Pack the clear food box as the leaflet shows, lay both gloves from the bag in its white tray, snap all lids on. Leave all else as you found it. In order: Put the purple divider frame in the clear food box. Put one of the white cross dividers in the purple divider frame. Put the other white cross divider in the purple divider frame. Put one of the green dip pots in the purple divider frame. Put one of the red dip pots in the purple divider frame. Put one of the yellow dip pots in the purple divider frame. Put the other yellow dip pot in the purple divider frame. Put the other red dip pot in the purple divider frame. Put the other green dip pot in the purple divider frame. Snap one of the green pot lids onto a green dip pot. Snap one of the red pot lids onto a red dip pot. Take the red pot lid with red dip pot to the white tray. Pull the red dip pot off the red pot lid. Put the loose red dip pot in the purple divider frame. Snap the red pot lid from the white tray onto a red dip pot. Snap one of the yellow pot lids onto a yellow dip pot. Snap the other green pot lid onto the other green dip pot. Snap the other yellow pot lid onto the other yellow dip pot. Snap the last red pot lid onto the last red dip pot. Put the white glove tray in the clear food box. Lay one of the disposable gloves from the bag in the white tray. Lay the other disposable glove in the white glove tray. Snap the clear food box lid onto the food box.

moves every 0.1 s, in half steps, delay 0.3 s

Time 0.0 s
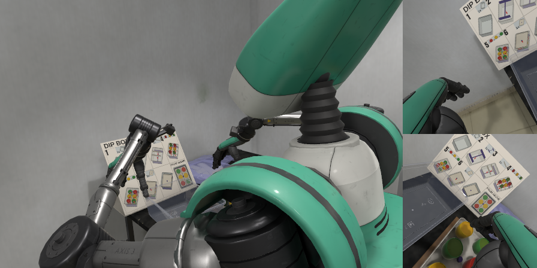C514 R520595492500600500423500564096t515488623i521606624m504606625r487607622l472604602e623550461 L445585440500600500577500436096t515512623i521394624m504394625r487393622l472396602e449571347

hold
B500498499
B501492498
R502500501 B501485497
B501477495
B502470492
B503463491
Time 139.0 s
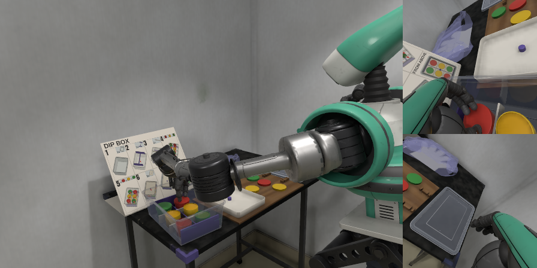C514 R642586558500600500435500576096t515488623i521606624m504606625r487607622l472604602e720578501 L475621497500600500474500404023t515473624i524436625m506435625r490460566l479461560e502563401

L497538497t500497501
L497524497
L499508496i500496501
L499492496m500499501
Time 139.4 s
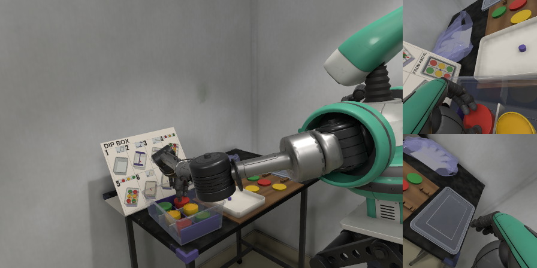C514 R642586558499600500435500576096t515488623i521606624m504606625r487607622l472604602e720578501 L475621497499600500474500403024t515474624i524436625m506434625r490460566l479461560e502564401

L499484499
Lt500500499i500499500
L501492499t500501499i500501499m500501499
hold
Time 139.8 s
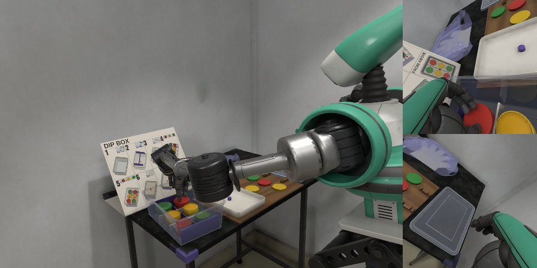C514 R641586559500600500435500576096t515488623i521606624m504606625r487607622l472604602e720578501 L474620497500600498474498404023t515471625i524433626m506433626r490460566l479461560e502563401

Li500502500
hold
L500502500t500504500i500497500m500496500
L500504500503498500500t500510500i500491500m500491500
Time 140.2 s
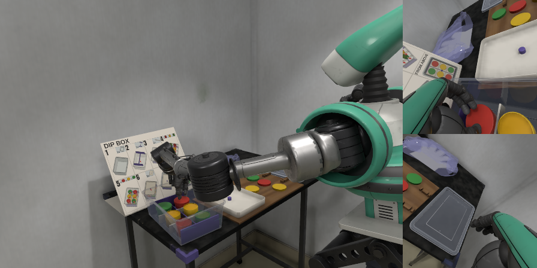C514 R642586558500600500435500576096t515488623i521606624m504606625r487607622l472604602e720578501 L474619497500600499474499404023t515472624i524433625m506434625r490460566l479461560e502563400

L500506500504498499500t500515500i500486500m500486500
L499508499t500517500i500483500m500484500
L499508499t500513500i500487500m500487500
L500508500i500493500m500493500
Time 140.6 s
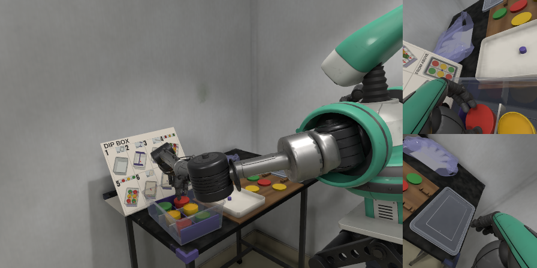C514 R641586558500600500435500576096t515488623i521606624m504606625r487607622l472604602e720578501 L474619497500600500474500403036t515478624i524428625m506428625r490460566l479461560e502563400

L501506501
L500504500
L500502500
hold
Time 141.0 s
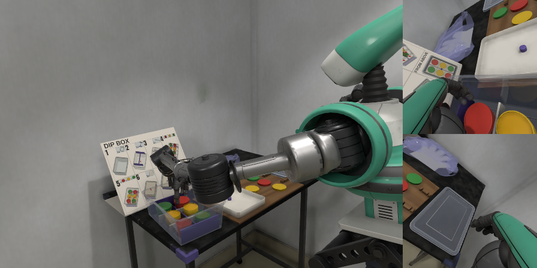C514 R641586558500600500435500576096t515488623i521606624m504606625r487607622l472604602e720578501 L474621497501600501475501403065t515493624i524413625m506413625r490460566l479461560e502564400

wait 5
L500508500
L500516500
L500520500
L500516500
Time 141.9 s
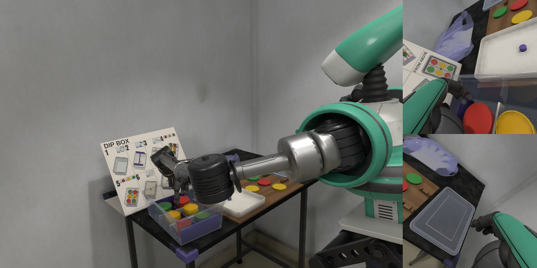C514 R641586558500600500435500576096t515488623i521606624m504606625r487607622l472604602e720578501 L474621497501600501474501403066t515494624i524413625m506413625r490460566l479461560e502564400

L499510499
L499506499
hold
hold
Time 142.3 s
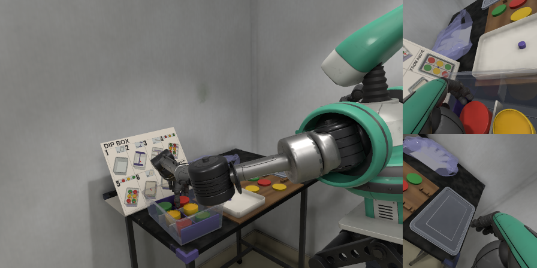C514 R641586558500600500435500576096t515488623i521606624m504606625r487607622l472604602e720578501 L474625497501600501474501403066t515494624i524413625m507413625r490460566l479461560e502565400

Lt500495500i500502500m499502500
Lt500490500i500508500m499508500
Lt500498500i500503500m500503500
L500500500t500493500i500502500m500503500r500500499l500500499
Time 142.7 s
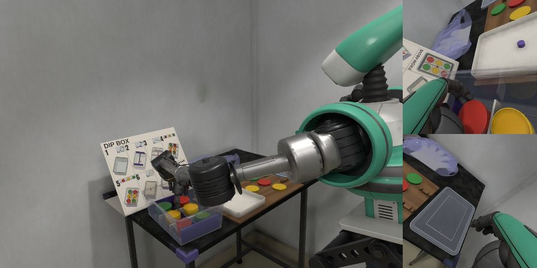C514 R641586558500600500435500576096t515488623i521606624m504606625r487607622l472604602e720578501 L474625497501600501474501403065t515494624i524413625m507414625r490460566l479461560e502565400

Lt501486499i500504500m500505499r500500497l500500498
Lt501478497i499509499m500509498l501500497
Lt501481497r500500497
L500492500t501480497i499512499m500512498r500500497l501499497
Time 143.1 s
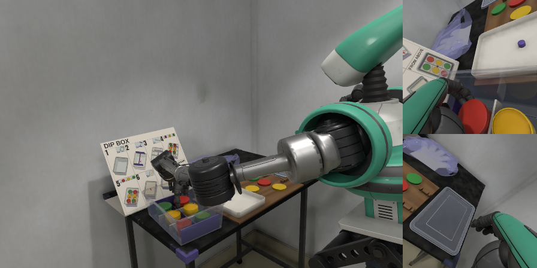C514 R641586558500600500435500576096t515488623i521606624m504606625r487607622l472604602e720578501 L474625497500600501474501403055t515488624i524417626m506418625r490460565l479461559e502565401

L500482500i499511499r500500497e497488497
L500470500r500500497l500500498e496482496
L501464499r500500497l500500498
L503456500
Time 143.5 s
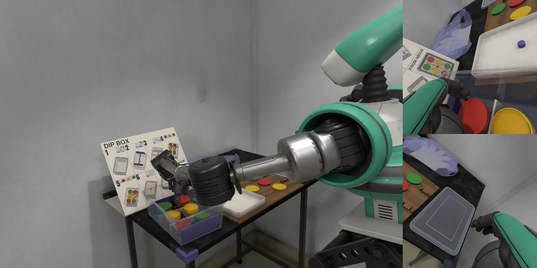C514 R641586558500600500435500576096t515488623i521606624m504606625r487607622l472604602e720578501 L474624497501600501474501403053t515486624i524418625m506419625r490460561l479460555e502565400

L500456500m500510498r500499498l500499498
L500472500
L500490500
Lr499499499l500499499
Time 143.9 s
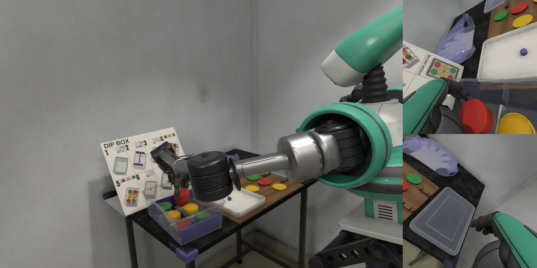C514 R641586558500600500435500576096t515488623i521606624m504606625r487607622l472604602e720578501 L474616497500600501474501403053t515486624i524418625m506419625r491460558l479460553e501562399

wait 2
Rr500498500 Lr500498499
Ri501500500m501500500r500480501l501492504
Ri502500500m502500500r501448487l503463506
Ri502500500r502439457l507439486
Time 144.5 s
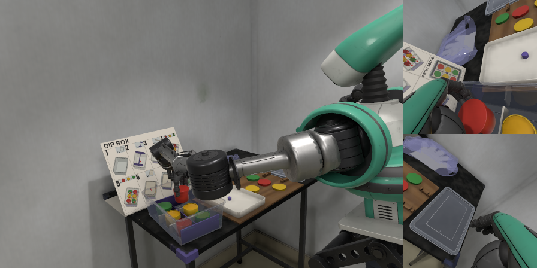C514 R641586558500600500435500576096t515488623i521606624m504606625r487607622l472604602e720578501 L474614497501600501474501403053t515486624i524418625m506419625r490459557l478459551e501561399

Rr502460448l506448460
Rr502488462l504475456
Rr501499488l500497472
Rr500500498l500500492
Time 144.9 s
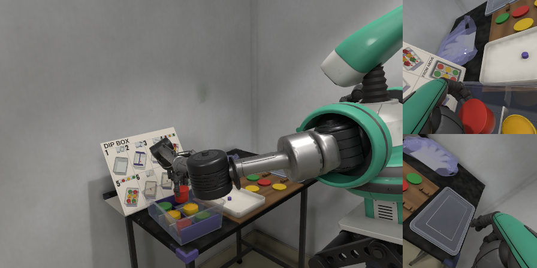C514 R641586558500600500435500576096t515488623i523605624m506606625r488552605l475563607e720578501 L474614497501600501474501403053t515486624i524418625m506419625r490457556l478459551e501561399

Rr500500498l501500498
Rr500500498l501500498e491514502
Rr500500498e483530505
Re477536507
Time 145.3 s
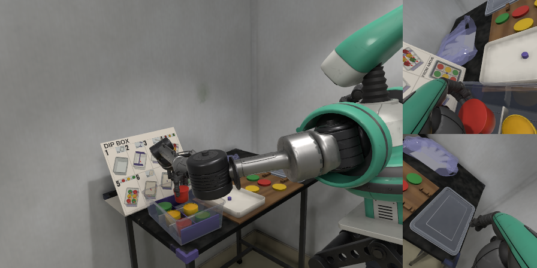C514 R641586558500600500435500576096t515488623i523606624m506606625r490540569l478539562e720578501 L474614497501600501474501403053t515486624i524418625m506419625r490457556l478459551e501561399

Rr500500499e475536509
Rt500502501i500495501m500498500e474534510 L500496500
R483500499494500505500t500507501i500489501m500492500 L500472500
R462502496487498512500t500511501i501487501m500488500 L500444500
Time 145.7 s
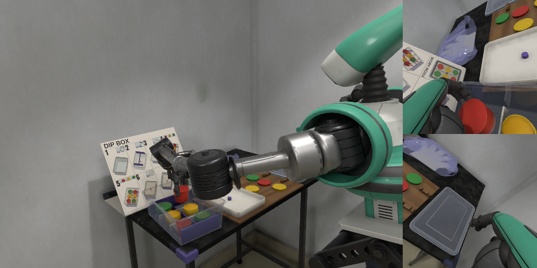C514 R641586558500600500435500576096t515488623i523606624m506606625r490540567l479539560e717583502 L474614497501600501474501403053t515486624i524418625m506419625r490457556l478459551e501561399

R442506495479498519500t500507501i501495500m500488500 L500422500
R428508495474498525500t500505500i500497500m500495500 L501414501
R421508493472496528500t500501500i500501500m501500500 L515416508500504500500e497468505
R421508493472496528500t500509501i500496500m500498500r500500499l500501499 L533424519500508500500
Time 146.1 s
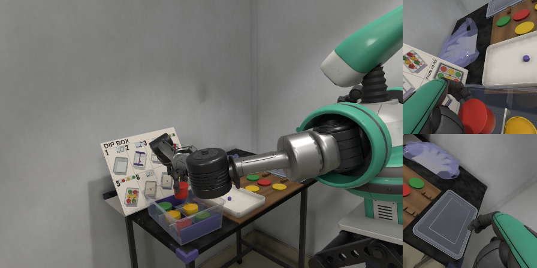C514 R637586558496600495435501576086t515495624i523594626m506599625r490540566l479539560e713587505 L474609497500600501474501403053t515486624i524418625m506419625r490457556l478459551e501559399

R421510493472498528500t500501500i500499500m500498500l500501500 L556450530500514500500
R421510493472498528500t500505500i500498500m500497500e477502526 L573480539500520500500
R420510494472498528500t500513500i499494501m500493500r500501498l500500498 L580496541500522500500
R418510493473498530500t500499500i499500500m500499500r500500501l500499500 L581498543500522500500
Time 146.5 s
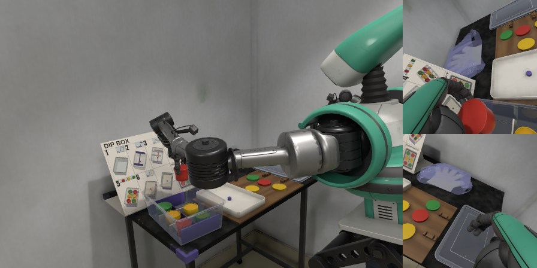C514 R620588556478594475433503574077t515501625i524592626m506593625r490540566l479539560e711584512 L478591499500600501472501404053t515486624i524418625m506419625r490457556l478459551e500553400

R418510493473498530500i500502500m500502500r500500501 L581500543500520500500
R418510493473496530500l500500501 L581500543501520499500e502498538
R420510494470498529500 L581498543501522499500
R420510494470498529500 L580498541500522500500
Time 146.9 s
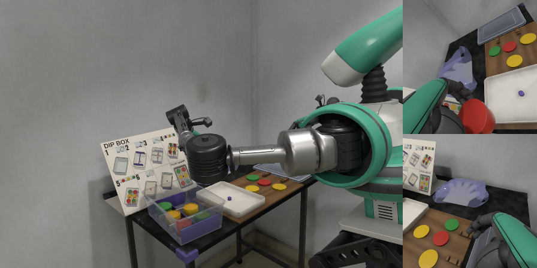C514 R602590555461581457430504572063t515510625i523588626m506588625r490540565l479539558e706583518 L494589507500600501457501410053t515486624i524418625m506419625r490457556l478459551e500553406

R418512493473498530500 L566500535500516500500
R417512491473498530500 L550498525500512500500
R417512491472498528500 L528498513
R417512491472498528500 L508498503501502499500
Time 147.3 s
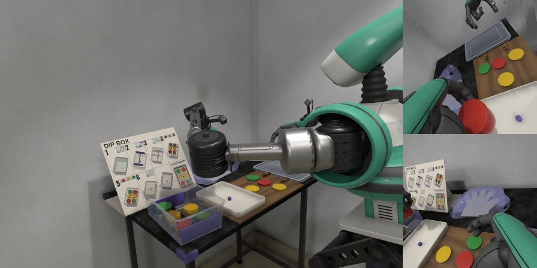C514 R586592553449563442428505569074t515502625i524591626m506591625r490540566l479539559e695591522 L510589515500600501445501416053t515486624i524418625m506419625r490457556l478459551e502554415

R417512491472498528500
R416512490473498527500
R417512485473500527500
R422512481473500527500
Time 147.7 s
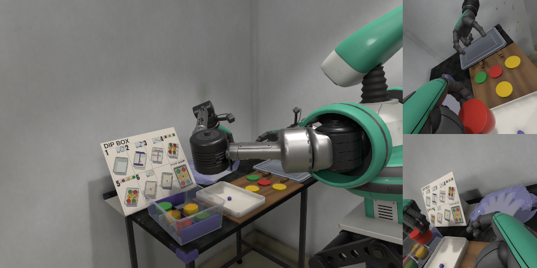C514 R566594551439535429425503566074t515502625i524591626m506591625r490540566l479539559e679602521 L519589519500600501439501421053t515486624i524418625m506419625r490457556l478459551e502554419

R429510472479500519500
R434506460488500511500
R441502449
R449500443
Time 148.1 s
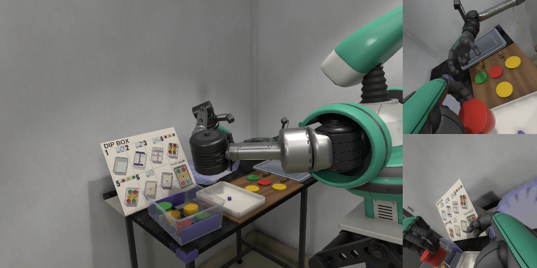C514 R548596548436507424423500564074t515502625i524591626m506591625r490540566l479539559e661610516 L519589519500600501439501421053t515486624i524418625m506419625r490457556l478459551e502554419

R456500445
R463500453
R479498470
R492498488
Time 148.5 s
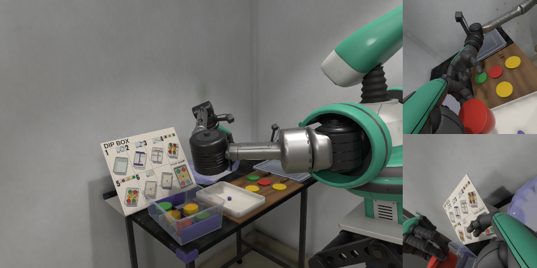C514 R535596538436500423423500564074t515502625i524591626m506591625r490540566l479539559e652612512 L519589519500600501439501421053t515486624i524418625m506419625r490457556l478459551e502554419

hold
hold
R490502482m500498500
R478504463499498501500t500503500i500497500m500496500
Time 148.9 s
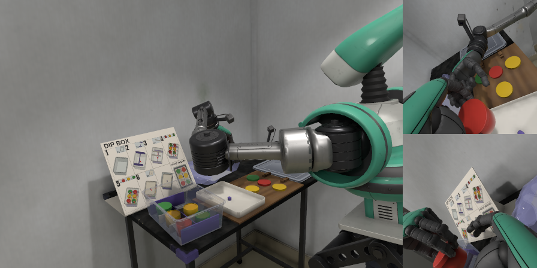C514 R529596531436500423423500564074t515502625i524591626m506591625r490540566l479539559e650613510 L519589519501600501439501421053t515486624i524418625m506419625r490457556l478459551e502554419

R473502457
R472500460
R474500465t500499500i500502500e493498501
R476498468t500506500i500498500m500496500r500500499l500500499e498492513
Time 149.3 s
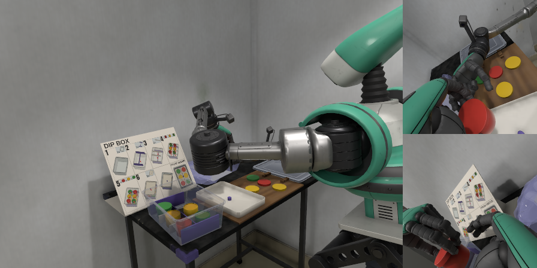C514 R527597528436500423423500564072t515502625i524590626m506589625r490540566l479539559e648614508 L519589519500600501439501421053t515486624i524418625m506419625r490457556l478459551e502554419

R487500482t499500500i500500499m501500500r499500500l501500500e501494510
R496500493t500504500i500499500m500498500
R500500500t500499500m500502500r500500501l500500501
Ri500499500
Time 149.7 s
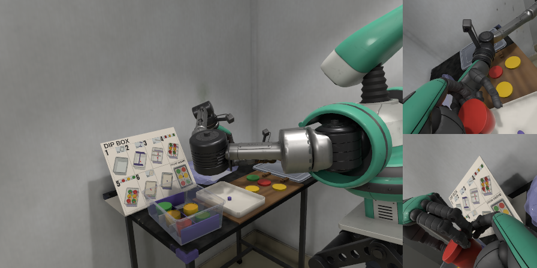C514 R521597520437500423423500563068t515505625i524589626m506586625r490540566l479539559e646613508 L519589519500600501439501421053t515486624i524418625m506419625r490457556l478459551e502554419

Rt500500499i500498500m500497500
Rt500506500i500493500m500490500
Rt500510500i500489500m500488500
Rt500512500i500489500m500488500
Rt500510500i500492500m500502500
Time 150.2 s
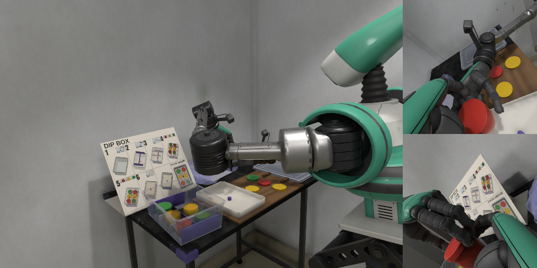C514 R520597519437500423423500563065t515507625i523587626m506586625r490540566l478539560e646613508 L519589519501600501439501421053t515486624i524418625m506419625r490457556l478459551e502554419

Rt500505499i500497499m500497498r500500499
Rt501520496i499490498m500488496r500500497l501500498 Lt499479496i500510499m499510498
Rt503533491i498481496m499480494l501500497
Rt504537489i498479496m499479494r500500497
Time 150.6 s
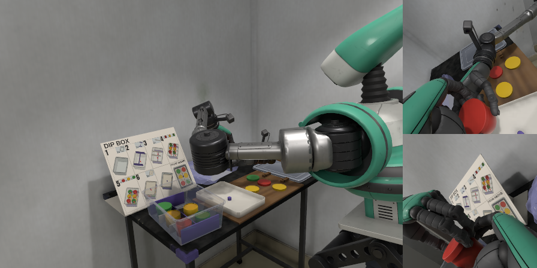C514 R520597519436500423423500564049t515515625i524579626m506578626r490540567l478539560e646613509 L519589519501600501439501421053t516486624i524418625m507419625r490457556l478459551e502554419

Rt504538488i498477495m499478493r500500497l501500497
Rr500500497
Rr500500497l500500498
Rr500500497l500500498
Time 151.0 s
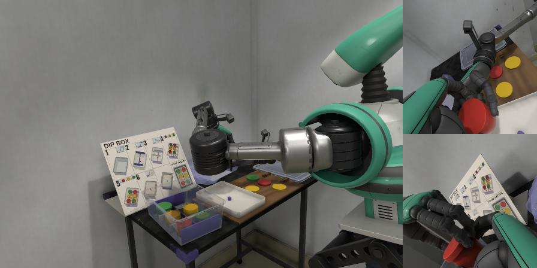C514 R520597519436500423423500564046t515517624i523578625m506577625r490540564l479539558e646613509 L519589519501600501439501421052t515486624i525418625m506419625r490457556l478459551e502554419

Lt501476495i498512499m500513497
Rr500501497l500501498 Lt502467492i498517498m500517496
Lt502466491
L501492499t502465490i498519497m500519495
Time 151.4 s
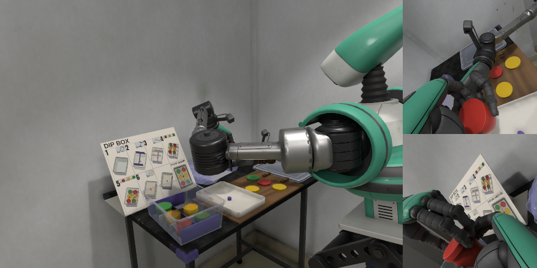C514 R520597519436500423423500564045t515517625i523578625m506576625r490540560l479539554e646613509 L519589519501600501439501421052t515486624i525418625m506419625r490457556l478459551e502554419

Rt503539487r499501499l500501499 L501484499
L500480500
L501480501
Rt501539487r500502499l500501499 L501480501
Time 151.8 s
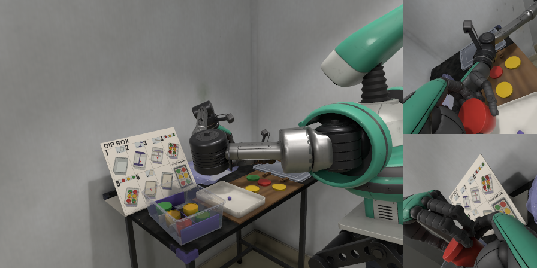C514 R520597519437500423423500563045t516516625i523578625m506576625r490541557l479540552e646613509 L519588519501600501439501421051t515485624i524418625m506419625r490457556l478459551e502554419

L501480501
L500480500
L500480500
Rt498539487m499480494 L500478500
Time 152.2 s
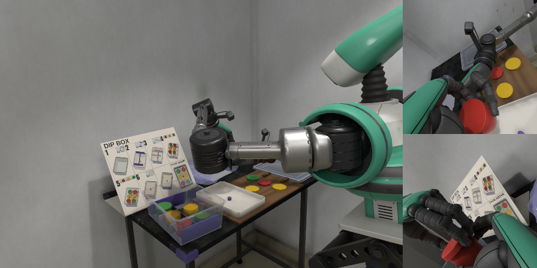C514 R520596519437499423423500563045t518516625i524578625m506575625r490541557l478541552e646613509 L519586519501600501439501421052t515485624i524418625m506419625r490457556l478459551e502553420

L501478501
L501482499
L500496497
hold
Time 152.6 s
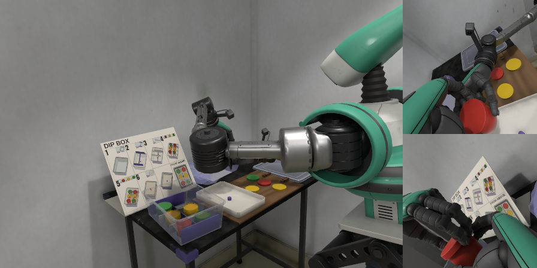C514 R520596519437499423423499563045t518516625i524578625m506575625r490543556l478542551e646613509 L519584519501600502439502421051t515485624i524418625m506419626r490457556l478459551e502553420

hold
L501502499
hold
R503498503 L501500499
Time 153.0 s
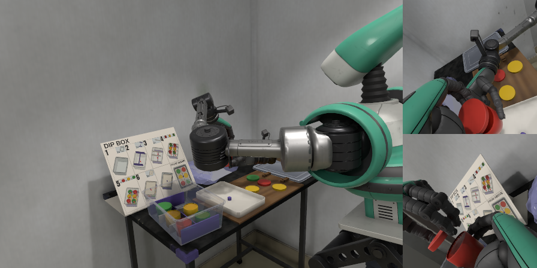C514 R520597519437500423423500563045t513516624i524577625m506576625r490543556l478542551e646613508 L519581519501600502439502421051t515485624i524418625m506419625r490457556l478459551e503552420

R511498512 L506502492500492500500e496492487
R521498524t505540487i498480495 L511504485500482500500
R527500530 L516506475500472500500
R527498533 L519508470499466499500
R527500533 L520508469499464499500
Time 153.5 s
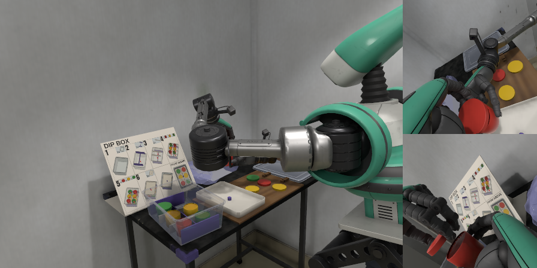C514 R521597521436500423423500564045t513516624i524577625m506576625r490543556l478542551e647613509 L519582518500600501442501418051t515485624i524418625m506419625r490457556l478459551e502551419

R527500533 L522508470500466500500
R525500531 L522508470500466500500
R521498527 L520508471500464500500
R512498516t506540487 L519510470500464500500
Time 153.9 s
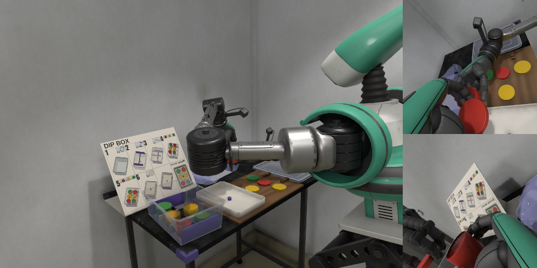C514 R527597527436500423423500564045t513516624i523577625m506576625r490543556l478542551e650613510 L523583513501600501461501408051t515485624i524418625m506419625r490457556l478459551e501550409

R504498504 L520510471500464500500
L517510474497464500500t503464490m499518495e500492479
L516514475497466500500e501492486
L517526477499470499500e502498490
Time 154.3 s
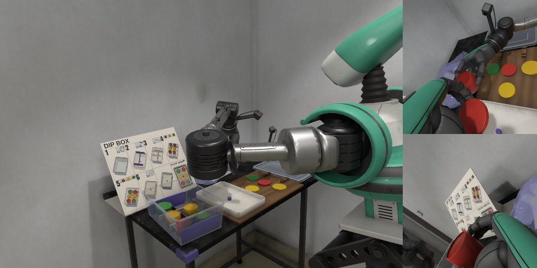C514 R531597533436500423423500564045t514516624i523577625m506576625r490543556l478542551e652612512 L527586506500600502490502400051t515485624i524418625m506419625r490457556l478459551e500550401

R500500500 L515542478500476500500
L509568484499486501500
L506590492
L503602497
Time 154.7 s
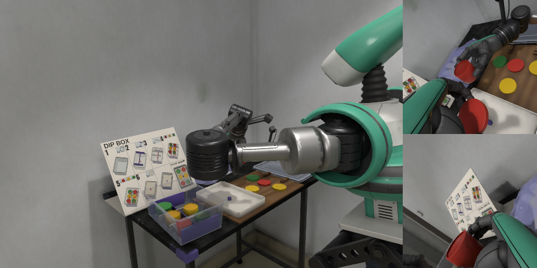C514 R531597533436499423423500564045t515516624i523577625m506575625r490543556l478542551e652612512 L531590500500600501514501401051t515485624i524418625m506419625r490457556l478459551e500549398

L501602499
L501598499e503532503
L501590499e503528506
L501568499
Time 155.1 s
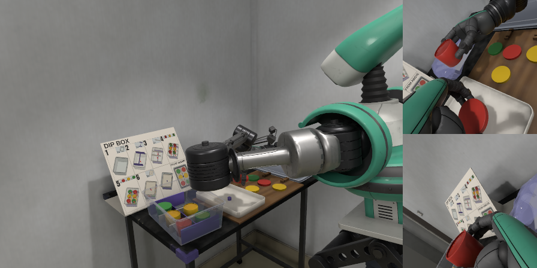C514 R531597533436499423423500564045t515516624i523577625m506575625r490543556l478542551e652612512 L532610499500600500518500402051t515485624i524418625m506419625r490457556l478459551e501555397

L500546497
L500528500
L500520500
L500510500
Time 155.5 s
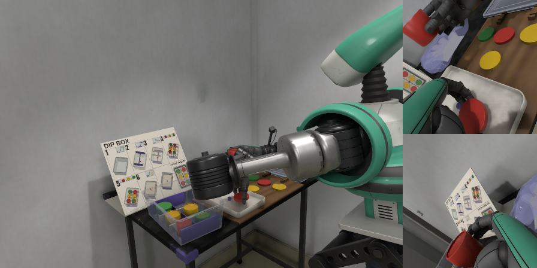C514 R531597533436500423423500564045t515516624i523577625m506575625r490543556l478542551e652612512 L532627499500600500518500402051t515485624i524419625m506419625r490457556l478459551e501562398

hold
hold
Lt501481497i499509499m500509498
Lt500501500i500501500m500501500
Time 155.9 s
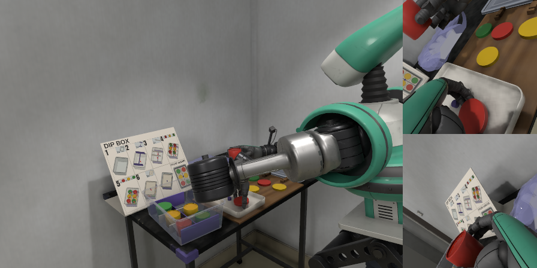C514 R531597533436500423423500564045t515516624i523577625m506575625r490543556l478542551e652612512 L532631499500600500518500402051t515485624i524419625m506419625r490457556l478459551e502564399

Li500499500m500499500
Lt500501500i500498500m500498500
Li500497500m500497500
Lt500501500i500497500m500497500
Lt500509499i500491500m500491500r500502503l500500502
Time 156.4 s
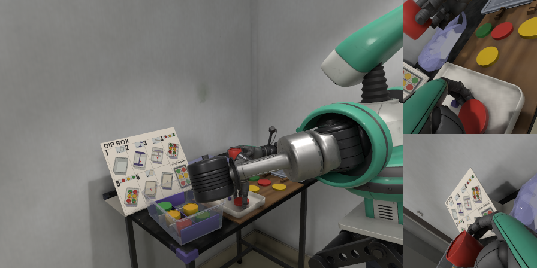C514 R531597533436499423423500564045t515516624i523577625m506575625r490543556l478542551e652612512 L532631499500600500518500402055t515489624i524418625m506419625r490457556l478459551e502564398

Lt500507500i500491500m501490501r500503504l500501503
Lt500504500i500492500m501491501r500502506l501503504
Lt501499500i499500500m501494500l501502505
L500484500i500504500l500500503
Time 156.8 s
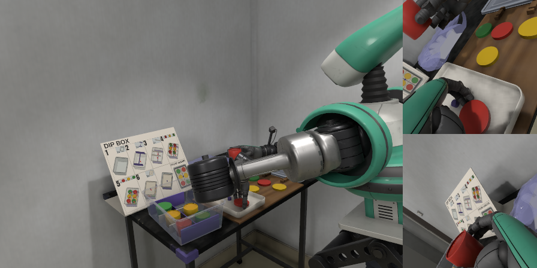C514 R531597533436499423423500564045t515516624i523577625m506575625r490543556l478542551e652612512 L532631499500600500518500402062t514491624i524413625m506415625r490458557l478459552e502564398

L501454501i500506500r500500502l500500503
L501422501m500503500r500500502
L501400501m500506500r500500502
L500390500m500506500r500500502l500500501e495454494
